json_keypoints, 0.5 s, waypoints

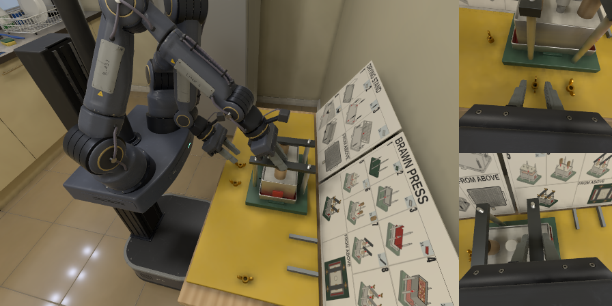R 529 -54 163, 58 0 -81, 0 -100 0, 26. L 363 39 65, 71 1 -71, 1 -100 0, 34. Base. Camera 514 -541 665, -20 69 -70, 97 24 -5
{"right": {"points": [458.7, -54.2, 261.0, 528.6, -31.2, 163.4, 528.8, -76.8, 163.5]}, "left": {"points": [277.8, 37.7, 149.8, 363.1, 11.8, 65.1, 362.4, 65.4, 64.9]}, "base": [0.0, 0.0, 0.000]}

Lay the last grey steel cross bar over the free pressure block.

{"right": {"points": [457.5, -54.1, 256.6, 527.6, -24.1, 159.2, 527.9, -83.7, 159.3]}, "left": {"points": [277.9, 37.5, 149.7, 363.1, 11.4, 65.0, 362.5, 65.0, 64.9]}}
